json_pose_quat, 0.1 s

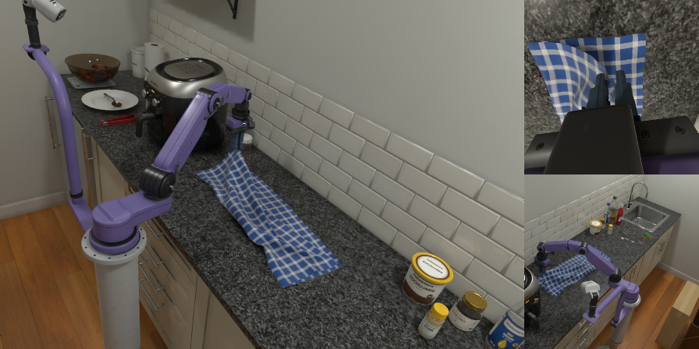R 579 245 116, 0 0 -100, 100 3 0, 13. Camera -245 -765 809, 60 60 -53, 77 -62 16
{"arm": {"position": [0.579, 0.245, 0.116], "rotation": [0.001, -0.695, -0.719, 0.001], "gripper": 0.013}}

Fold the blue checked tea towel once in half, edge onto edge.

{"arm": {"position": [0.584, 0.246, 0.112], "rotation": [-0.001, -0.695, -0.719, -0.001], "gripper": 0.007}}
